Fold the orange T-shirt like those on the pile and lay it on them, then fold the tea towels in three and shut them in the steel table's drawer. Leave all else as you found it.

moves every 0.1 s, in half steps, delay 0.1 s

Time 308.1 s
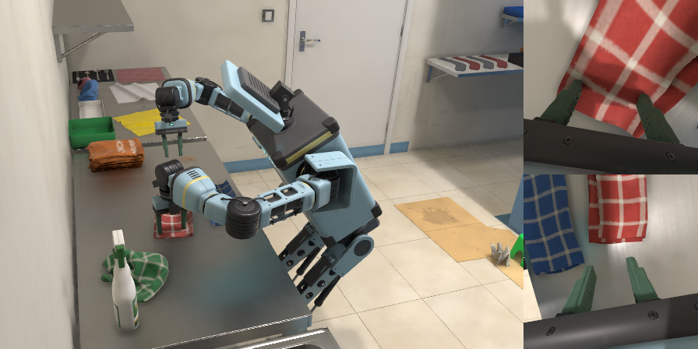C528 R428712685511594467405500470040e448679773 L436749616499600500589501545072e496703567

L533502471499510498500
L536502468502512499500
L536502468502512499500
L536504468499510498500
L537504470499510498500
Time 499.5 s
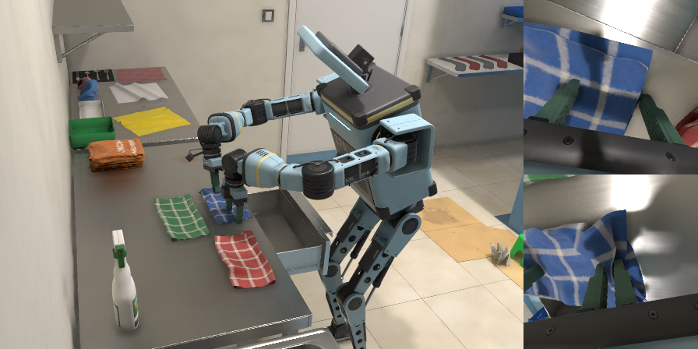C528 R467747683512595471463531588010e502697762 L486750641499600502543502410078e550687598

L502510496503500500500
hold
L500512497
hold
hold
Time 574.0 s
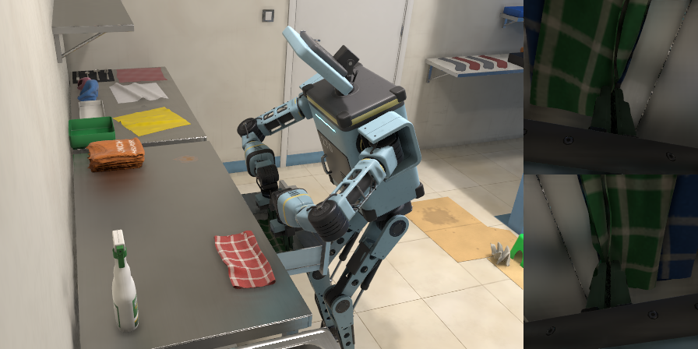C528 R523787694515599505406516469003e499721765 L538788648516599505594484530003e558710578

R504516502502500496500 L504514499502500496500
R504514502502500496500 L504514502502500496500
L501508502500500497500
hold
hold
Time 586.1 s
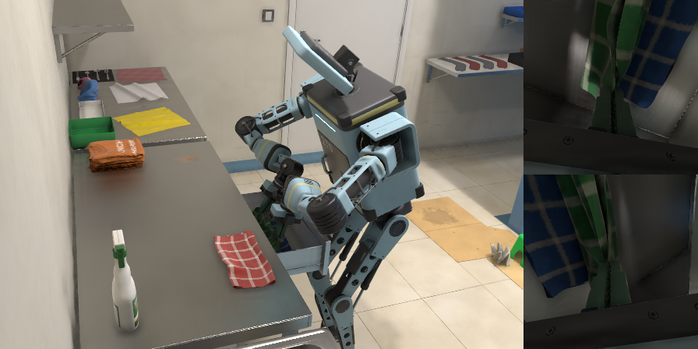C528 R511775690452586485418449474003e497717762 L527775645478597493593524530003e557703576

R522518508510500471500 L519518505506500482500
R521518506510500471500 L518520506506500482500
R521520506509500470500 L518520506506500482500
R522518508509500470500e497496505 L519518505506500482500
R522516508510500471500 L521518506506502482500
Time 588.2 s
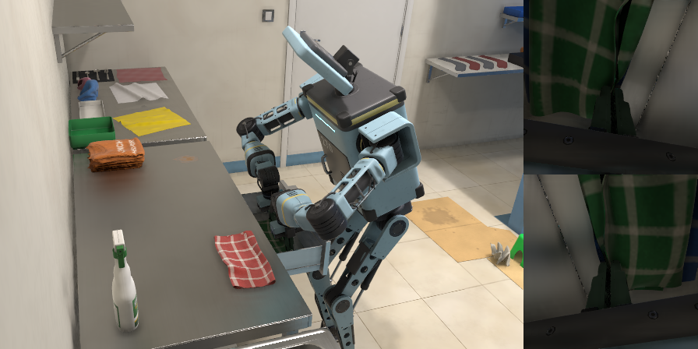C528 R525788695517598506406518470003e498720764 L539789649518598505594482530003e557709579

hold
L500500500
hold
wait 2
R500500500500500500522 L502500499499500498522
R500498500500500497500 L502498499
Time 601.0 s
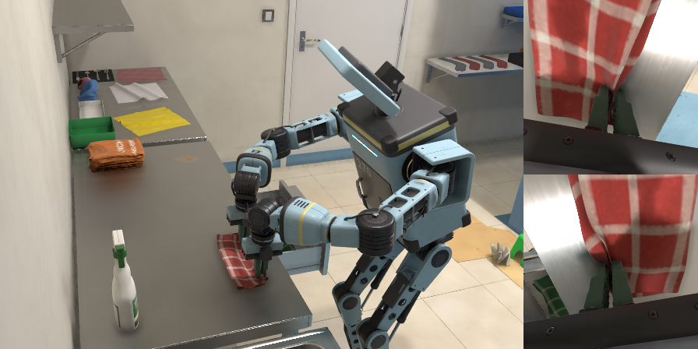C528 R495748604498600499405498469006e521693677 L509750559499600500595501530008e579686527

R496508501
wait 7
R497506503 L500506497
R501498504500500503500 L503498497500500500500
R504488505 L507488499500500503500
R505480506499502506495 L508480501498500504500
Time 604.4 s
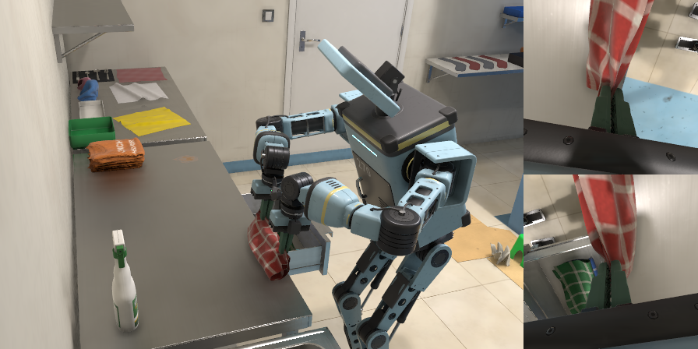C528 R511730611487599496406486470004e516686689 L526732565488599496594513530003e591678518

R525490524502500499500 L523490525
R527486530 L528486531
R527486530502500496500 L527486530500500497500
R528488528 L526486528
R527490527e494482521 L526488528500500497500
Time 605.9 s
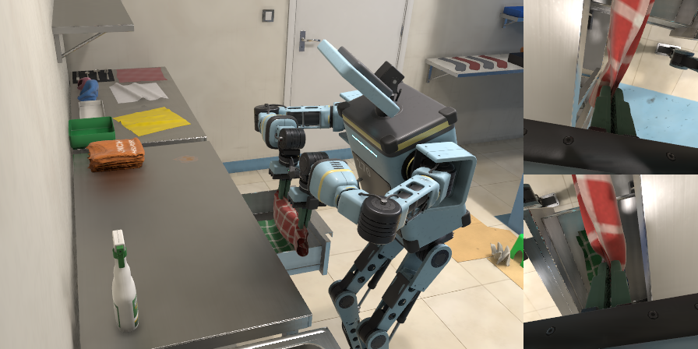C528 R527726639491600497405491469004e513683713 L542727594492600497595509530003e580675526

hold
hold
L500500500
B500497500
B500492500
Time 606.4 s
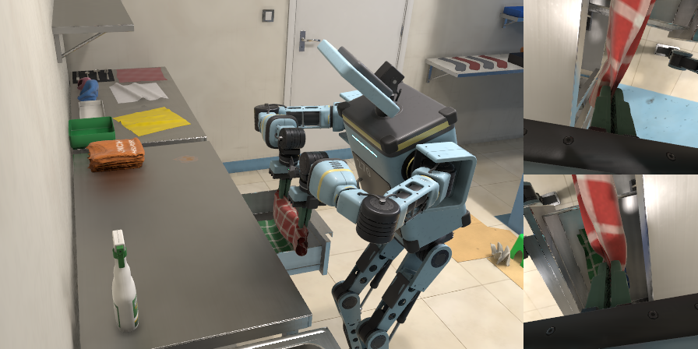C528 R527726639492600498405491469004e513683714 L542727594492600498595509530003e580675526

B500487500
B501482500
B501477500
B501473500
B500470500
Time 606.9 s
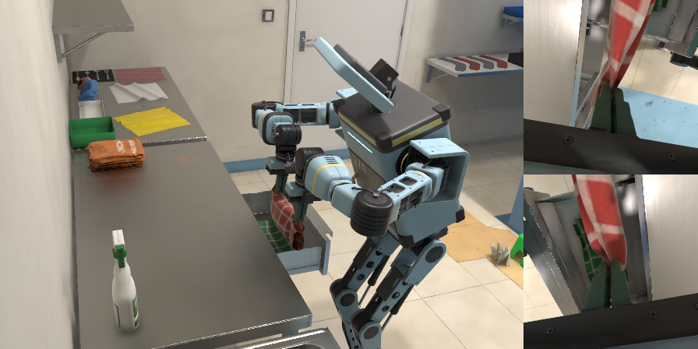C528 R523726649492600498405491469004e510683723 L538727604492600498595509530003e576675536

B500468500
B501466500
B501464500
B501463500
B501464500
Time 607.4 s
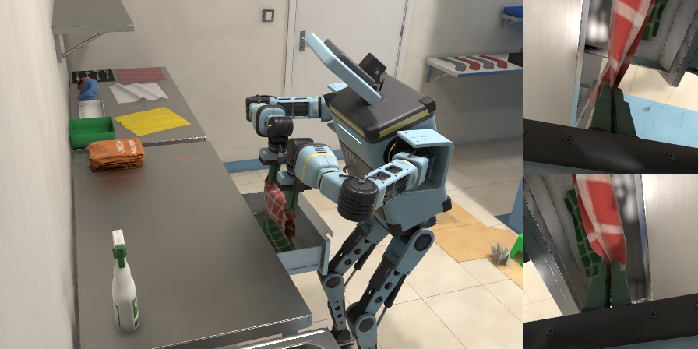C528 R517726667492600498405491469004e503683741 L532727622492600498595509530003e570675554

B501465500
B501467501
B500471501
B500474500
B500477500
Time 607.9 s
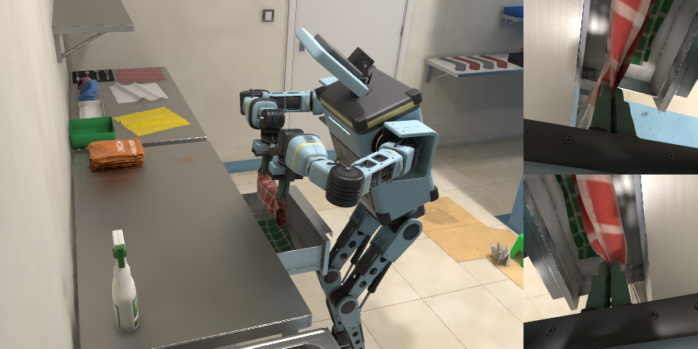C528 R512726683492600498405491469004e498683758 L526727638492600497595509530003e564675571

B501482500
B501487500
B500492500
hold
hold
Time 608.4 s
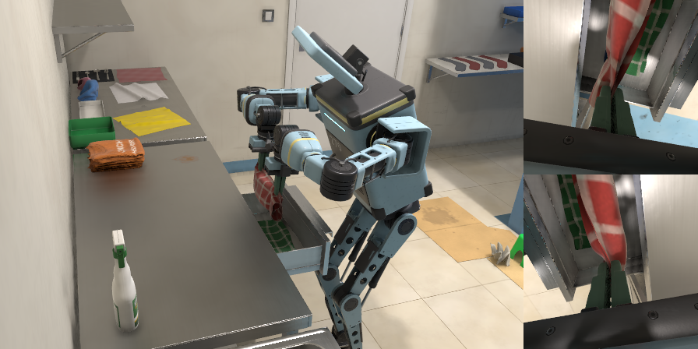C528 R510726690492600497405491469004e496683763 L524727644492600497595509530003e562675577

hold
hold
hold
hold
hold
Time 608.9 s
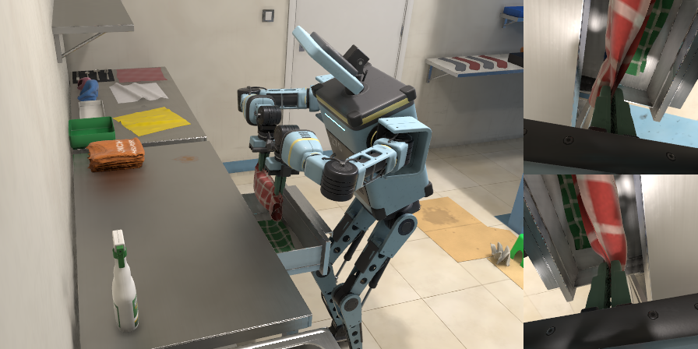C528 R510726689492600498405491469004e496683763 L524727644492600497595509530003e562675576

hold
hold
R497520500498500507500 L497520500498500504500
R493542498496500514500 L494542499498500510500
R492550496494500515500 L493550498497500513500
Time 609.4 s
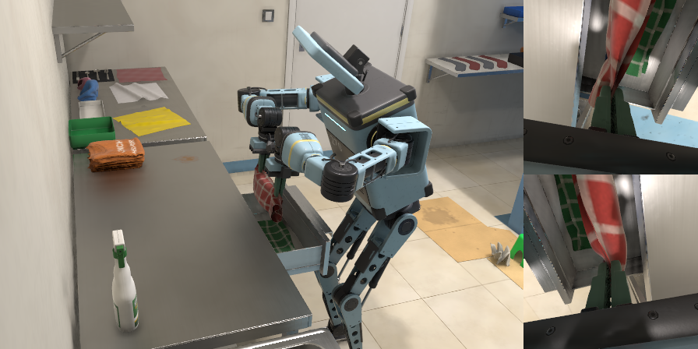C528 R509730689487599496406486469004e496685764 L524731644489599496595512530003e562677576

R492550496494500515500 L492548496496500514500
R493548498494500515500 L493550498495500512500
R492548499494500515500 L493548498496500511500
R489542496494500518500 L490544498496500514500
R486538496494500518500 L486536496497500515500
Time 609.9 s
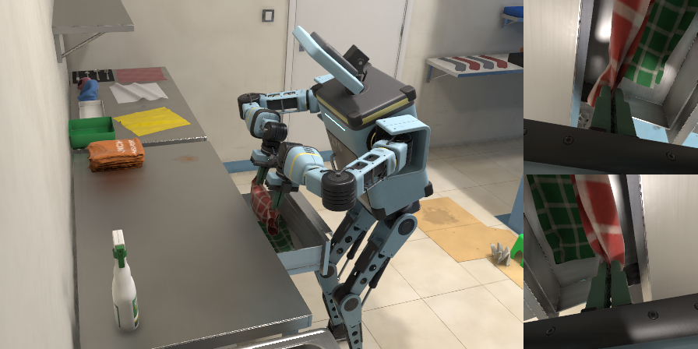C528 R507743688473596491409471470004e497692765 L521744643477597492592524530003e563685576

R485536494494500518500 L486534496496500514500
R486536496492500519500 L488536495494500515500
R486534496494500521500 L487536497496500517500
R486532496495500519500 L487532497496500514500e500516503
R488526495494500518500 L489524496496500514500e498510504
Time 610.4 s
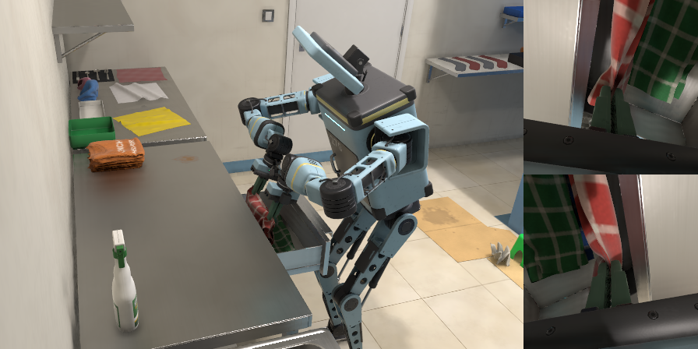C528 R503753687456589486415454472004e498698765 L518754642464593489588538528003e563690577

R489518496494500518500 L489518496496500511500
R489514496496500517500 L492514496496500511500
R489512496494500515500 L490512498496500511500
R487512497493500516500 L490514498498500510500
R490512498494500515500 L492512496498498510500
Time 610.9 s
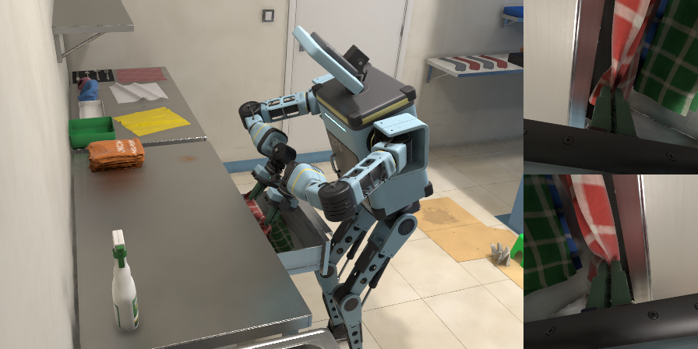C528 R499757686443580482424440475004e499702765 L515758641455588486584547527003e563693578

R494508499498500510500 L496506498498500507500
hold
R500500500 L500500500
hold
hold
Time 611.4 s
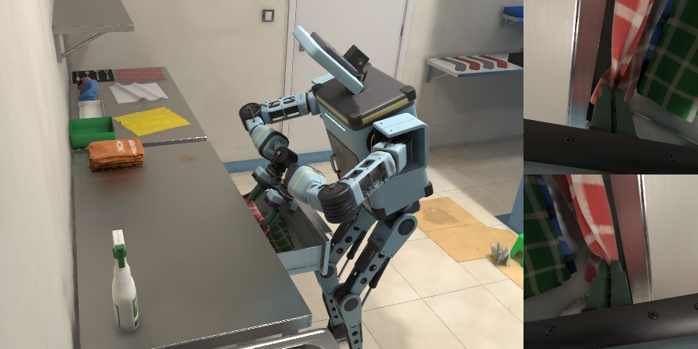C528 R499758686440578481426437476004e500703764 L515759641453587485583550526003e563694578

hold
hold
hold
hold
hold
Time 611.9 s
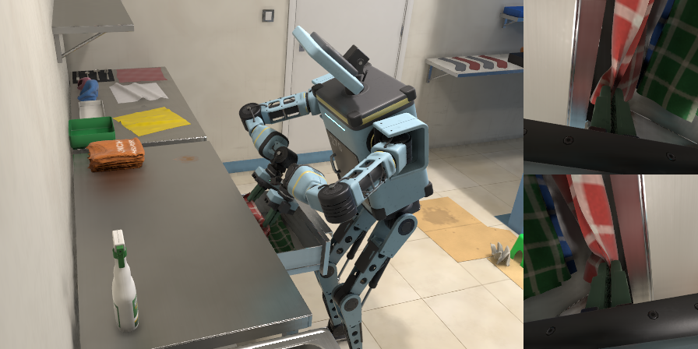C528 R499758686440578481426437476004e500703764 L515759641453587485583550526003e563694578

hold
hold
hold
hold
hold
R504512502 L500512500
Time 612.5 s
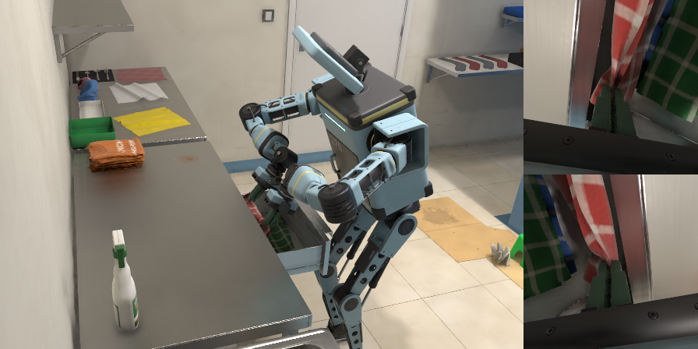C528 R499758686440578481426437476004e500703764 L515759641453587485583550526003e563694578

R507524502502500499500e502506499 L503522500
R510528502500500497500 L504528502
R508526501 L504526502500498503500
R508528504500500497500 L506526501
R510526502502500496500 L506524501500500500500
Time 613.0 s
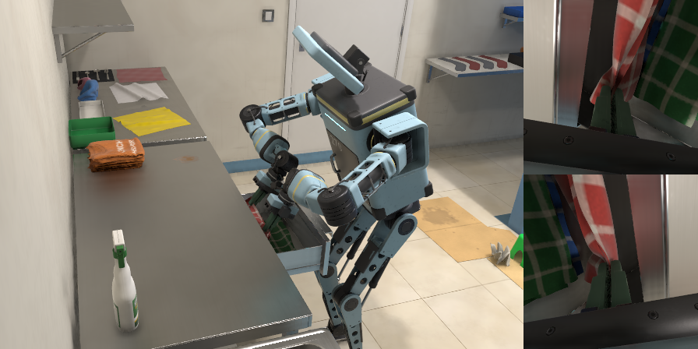C528 R501765686442579481425439476004e501706764 L516765641452586484582550527003e564699579

R511518504502500496500 L510520502502500496500
R515514506502500493500 L514514504502500493500
R518510506502500493500 L515508506504500492500
R517508504502500493500 L518508506504500492500
R515508506502500493500 L518510506502500490500
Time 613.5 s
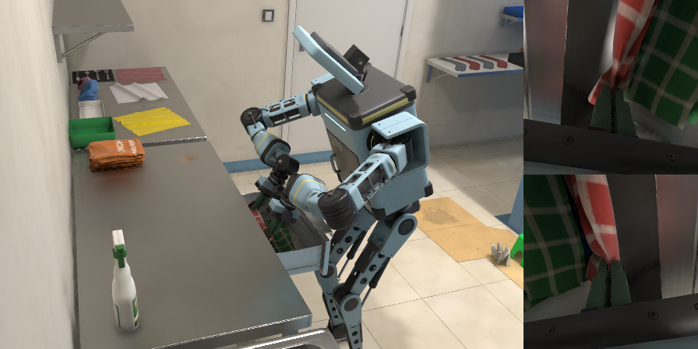C528 R505769688446582483422443475004e502709764 L519770642457589486585545528003e565700579

R515508506504500492500 L518512506502500490500
R518512506504500489500 L518512506504500489500
R518512506506500485500 L521512506504500486500
R518514506506500482500e497496503 L519512505504500483500
R518512506506500482500 L518512506504500483500
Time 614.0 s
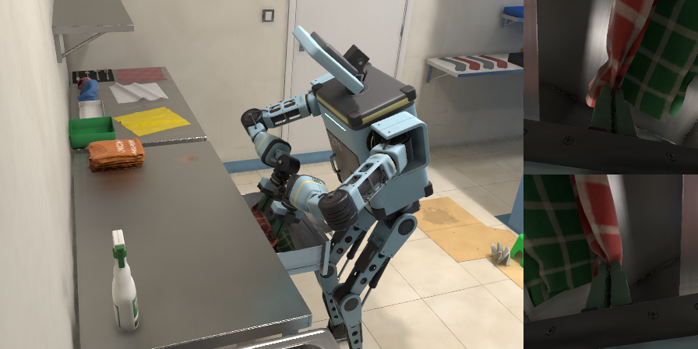C528 R509772689455588486416453473004e502709765 L524773644467594489589535529003e565701579

R519512508506500482500 L518512506504500483500e497496500
R519512508506500482500 L519512508507500484500e498496501
R519514508506500479500 L519512508506500482500
R521516506508500475500 L519514505506500482500
R519516505507500474500 L518516506508500481500
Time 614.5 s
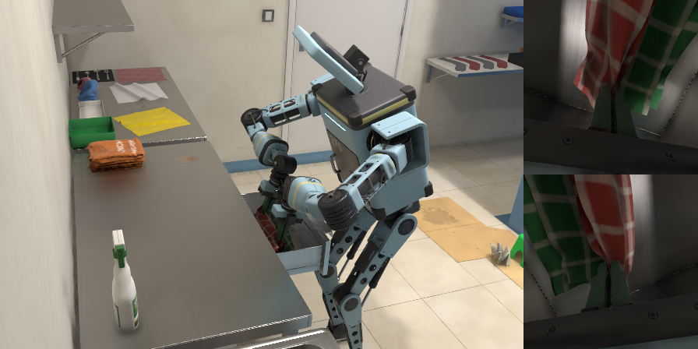C528 R514775691472596491409471471004e502709765 L529776646482598494593519530003e564701579

R519514505508500475500 L518516506506500479500
R519514508508500475500 L518514506505500481500
R519514508508500475500 L518514506506500482500
R516514507508500478500 L515514503506500485500
R514512504508500481500 L513512503504500486500
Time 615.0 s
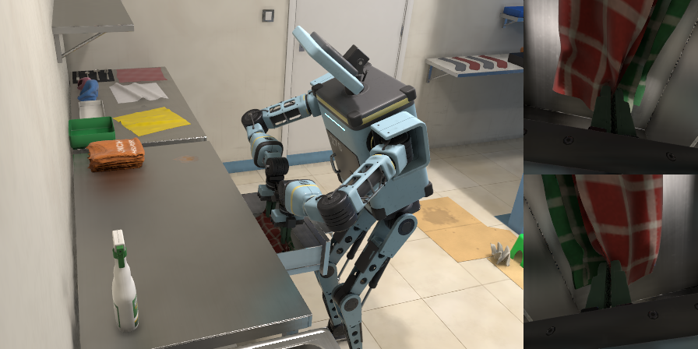C528 R520780693497600499405496469004e503711766 L534781647501600500595499531003e564703580

R513510503506500482500 L511512504504500486500
R513510503504500483500 L511512504504500486500
R512510505506500485500 L511512504504500489500
R512510505506500485500 L511510504504500489500
R507506502502500490500
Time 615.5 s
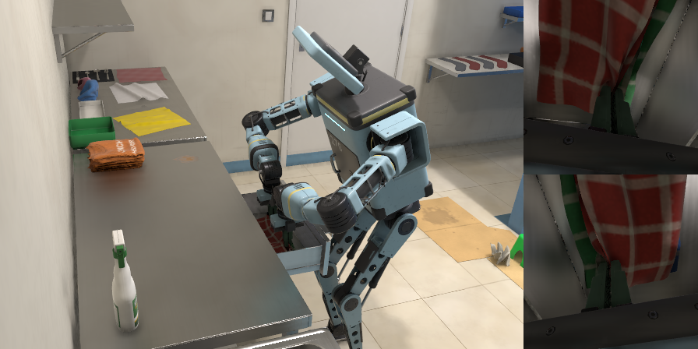C528 R523782694510599503405511470004e504713765 L537783648511599504594488531003e564705581

R503502500
hold
hold
R501506502503500497500 L503506500500500497500
R505512503503500495500 L507512502502500493500
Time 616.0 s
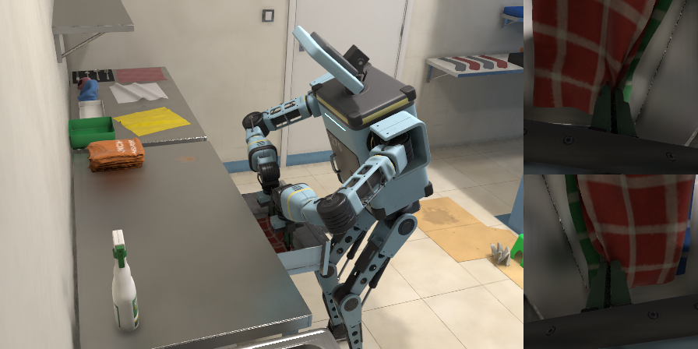C528 R524783694514599504406515470004e504713765 L538784648514599504594486531003e564706581

R507514502504500492500e501502494 L507514502502502493500
R507512502502500493500 L506510501502502493500
R503506500502500496500 L504506502
hold
hold
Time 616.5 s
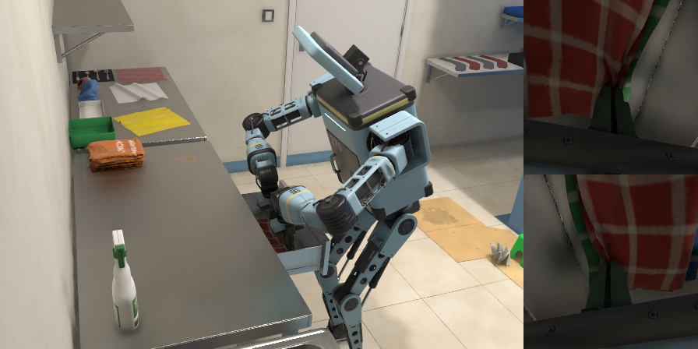C528 R525785694518598506407519470004e504714764 L539787649518598506594481530003e564707582

hold
R501498502500500500521 L502500499499498498522
R504496502 L503498500500498497500
R506496501500500497500 L504496502
R506496501500500497522 L504496502500500497521
R506494501 L506494501
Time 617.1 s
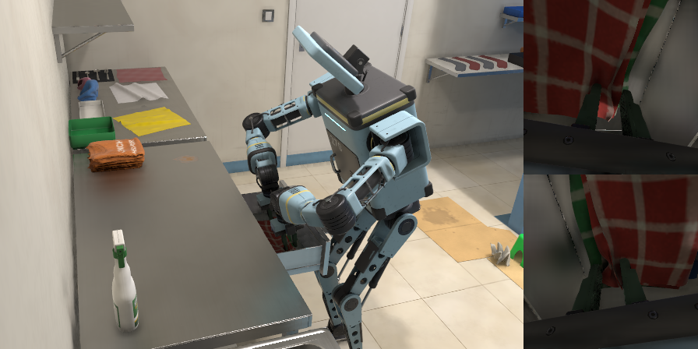C528 R526785694519598506407520470032e504714764 L540786649519598506593480530032e564707582

R505492503 L506492501
R505490503 L506490501
R507490502 L507490502
R507484502 L507484502
R507478502 L507478502
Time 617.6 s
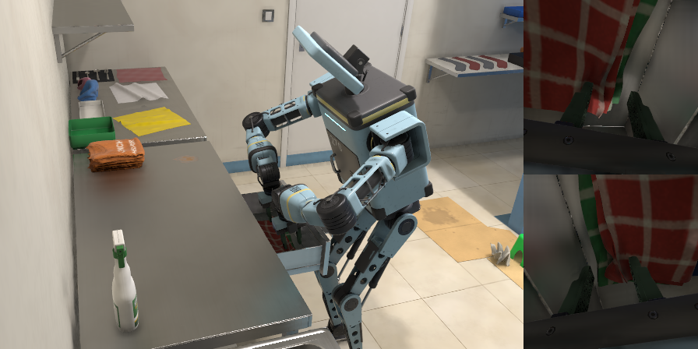C528 R527782695519598506407520470047e504713765 L542784650520598506593479530046e564706581

R507476502498500501500 L507476502500500503500
R507476502 L508476504
R507474502500500503500 L508474504
R504472502500500503512 L504472502500500503512e498480494
R490462498498500507500 L492462496498500507500
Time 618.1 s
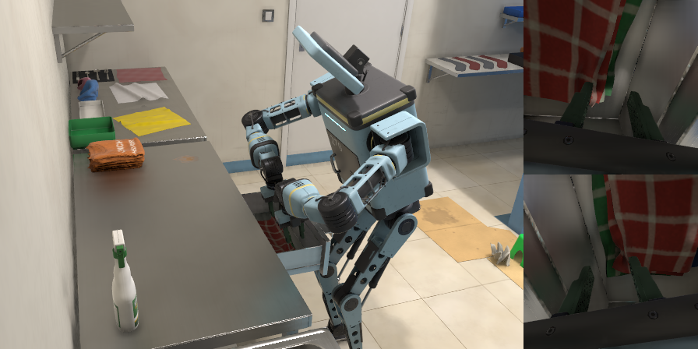C528 R529775696518598506406519470048e503710766 L543777650518598506593481530047e565702580

R475450492497500513500 L478450492495500512500
R468444490496500517500 L471444490494500515500
R470444488494498515500 L470444491496500517500
R468442490494500515500 L471442490496500517500
R470446488494500515500e486460496 L471446490496500514500
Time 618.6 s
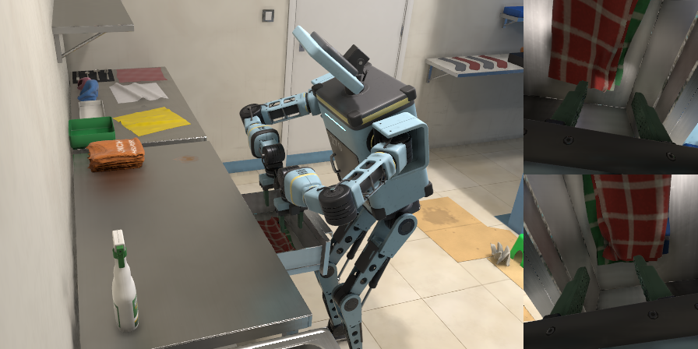C528 R522760693504600501405504469059e499702766 L536761648504600501595496531058e564694577

R482466494498500510500 L482466494496500508500
R494490499
L500500500
hold
R500500497500500500460 L500498497
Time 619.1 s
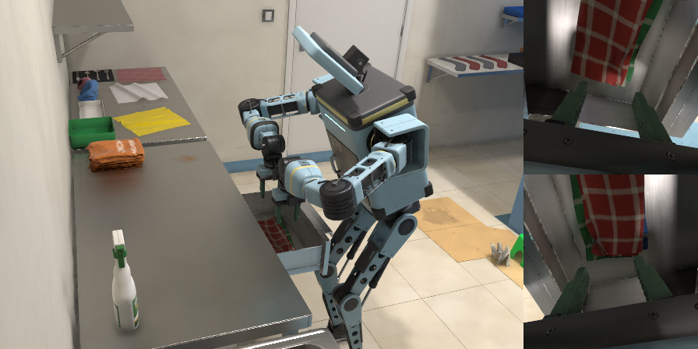C528 R519755692500600500405500469059e498698765 L534757647500600500595500531058e563691577

R502498493500500503460 L503486487500504500500
R504496486498500504460 L506472472500506500500
R505492481498500507460 L508462462500508500500e530466470
R505490478496500508500 L507458458500510500500
R507490476496500508500 L510454456500512500500
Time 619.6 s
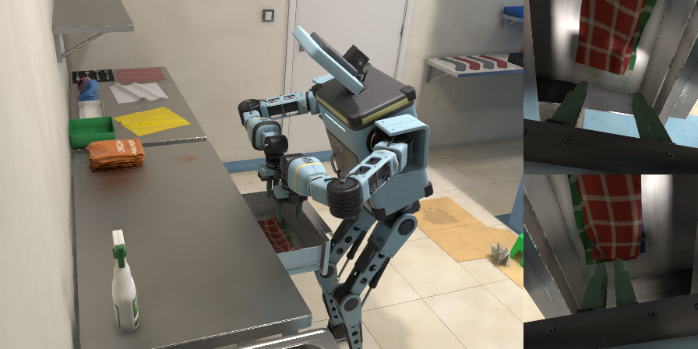C528 R520754688495600498405495469000e498697761 L535749640500600500597500525058e569685571

R508492478498500507500 L510452453500510500500
R507492476498500507500 L510454456500510500500
R507492476498500507500 L509456457500510500500
R505492481498500507500 L508460462499510498500
R503494485498500507500 L506466469499508498500
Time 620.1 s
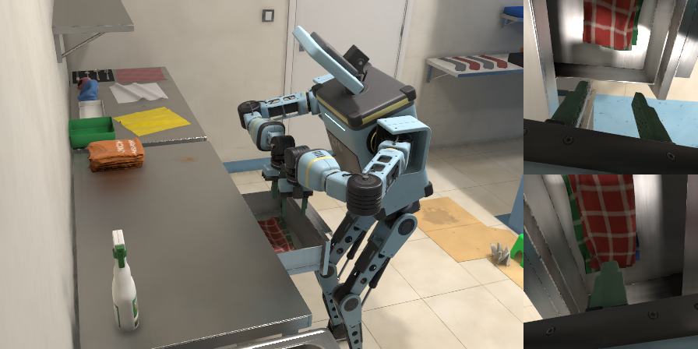C528 R522752682489599496406488469000e498697754 L538737628500600500599500516058e581678564

R504496492 L503482482
hold
hold
hold
L500500500 B496500500
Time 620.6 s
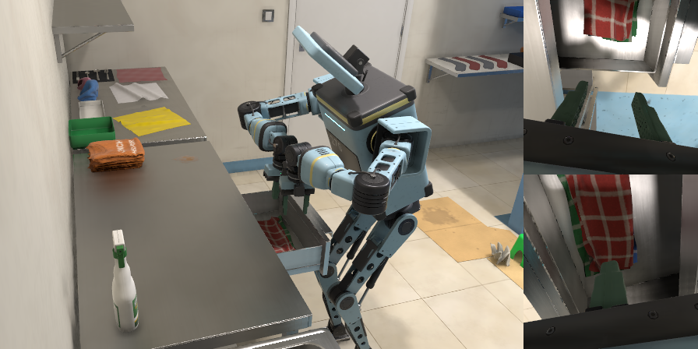C528 R522751681487599496406486470000e498696753 L538734626500600500599500514058e583677563

B486500500
B472500500
B458500500
B447500499
B442500499
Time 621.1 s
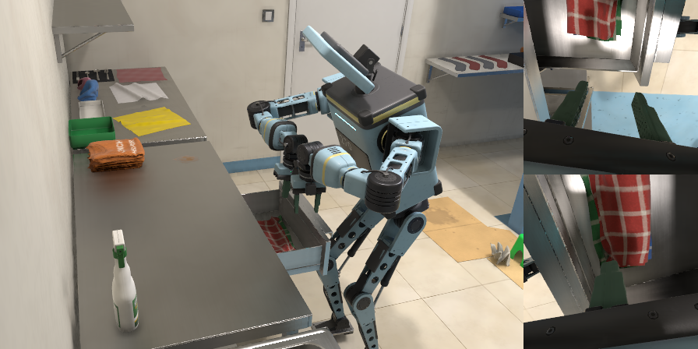C528 R538751687487599496406486470000e514696758 L554735631501600500599499514058e599677568

B441500500
B445500500
B454500499
B466500499
B480500500
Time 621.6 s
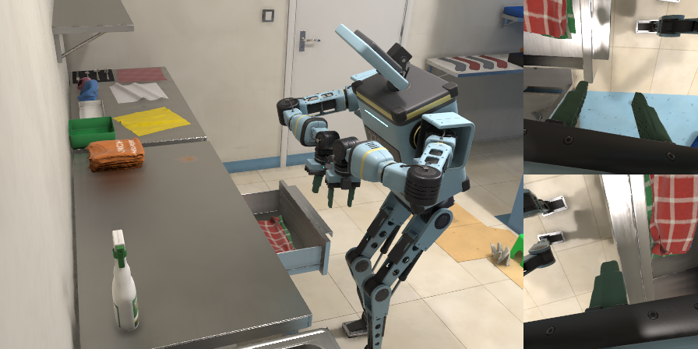C528 R565751696487599496406486470000e540696767 L581734640500600500599500514058e624677577

hold
hold
hold
hold
hold
